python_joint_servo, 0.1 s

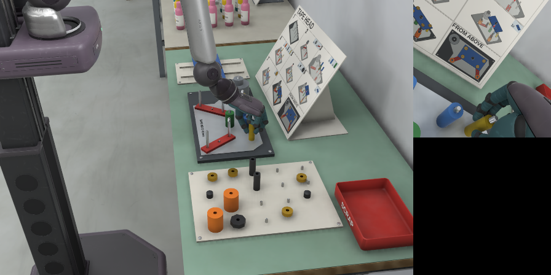R joints -14 76 -19 101 -10 -36 30, 558 -15 48, 5 -1 -100, 100 -6 5, 10, tips 15 35 123, 23 59 125, 6 60 124, -10 43 56, -22 42 50. Torso joints 908. Base. Camera 330 -1174 845, 7 82 -57, 99 -11 -3
arm.servo_j([-0.249, 1.330, -0.334, 1.757, -0.176, -0.620, 0.522])
arm.gripper.move(0.010)
arm.move_thumb(0.015, 0.035, 0.123)
arm.move_index(0.023, 0.059, 0.125)
arm.move_middle(0.006, 0.060, 0.124)
arm.move_ring(-0.010, 0.043, 0.056)
arm.move_little(-0.022, 0.042, 0.050)
torso.move(0.908)
base.move(0.000, 0.000, 0.000)

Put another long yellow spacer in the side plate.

arm.servo_j([-0.250, 1.329, -0.334, 1.758, -0.176, -0.619, 0.522])
arm.gripper.move(0.000)
arm.move_thumb(0.015, 0.040, 0.122)
arm.move_index(0.023, 0.056, 0.124)
arm.move_middle(0.006, 0.056, 0.123)
arm.move_ring(-0.011, 0.043, 0.056)
